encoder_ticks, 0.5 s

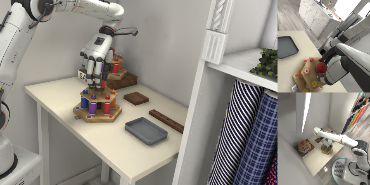R joints 9 27 77 -66 147 110, 528 -119 146, 1 -1 -100, -100 -3 -1, 47, tips 21 29 177, 34 98 178, 9 98 178, -14 61 80, -31 59 72. Torso joints 422. Camera -412 -619 587, 86 30 -41, 37 -92 12
2148,2358,2920,1297,3715,3304,47,21,29,177,34,98,178,9,98,178,-14,61,80,-31,59,72,422

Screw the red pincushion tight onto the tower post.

2264,2364,2912,1620,3645,3792,32,24,46,174,33,89,176,9,89,175,-14,61,79,-30,59,72,422
